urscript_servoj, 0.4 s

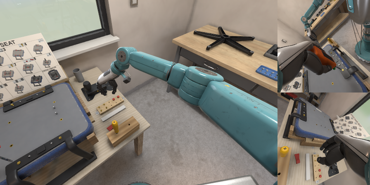R joints 76 0 -75 49 90 -60 -41, 542 79 293, 0 0 -100, 14 99 0, 26, tips 15 26 124, 24 67 126, 6 67 125. L joints 111 110 -100 119 117 -75 -53, 289 423 405, 0 0 -100, -50 86 0, 35, tips 17 -21 124, 25 -72 126, 5 -71 125. Torso joints 390. Base. Camera 120 -11 744, 66 -9 -75, -14 -99 0
servoj([1.3274, -0.0026, -1.3100, 0.8583, 1.5744, -1.0410, -0.7216]) # right
rq_move(187) # right
set_thumb([0.015, 0.026, 0.124]) # right
set_index([0.024, 0.067, 0.126]) # right
set_middle([0.006, 0.067, 0.125]) # right
servoj([1.9413, 1.9259, -1.7498, 2.0686, 2.0381, -1.3049, -0.9288]) # left
rq_move(161) # left
set_thumb([0.017, -0.021, 0.124]) # left
set_index([0.025, -0.072, 0.126]) # left
set_middle([0.005, -0.071, 0.125]) # left
set_torso([0.390])
set_base([0.000, 0.000, 0.0000])

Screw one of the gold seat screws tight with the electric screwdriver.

servoj([1.3269, -0.0016, -1.3101, 0.8597, 1.5742, -1.0407, -0.7212]) # right
rq_move(188) # right
set_middle([0.006, 0.066, 0.125]) # right
servoj([1.9094, 1.9304, -1.8076, 2.0678, 2.0181, -1.2352, -0.9740]) # left
rq_move(200) # left
set_thumb([0.020, -0.063, 0.107]) # left
set_index([0.022, -0.047, 0.118]) # left
set_middle([0.005, -0.050, 0.117]) # left
set_base([0.000, 0.000, 0.0001])
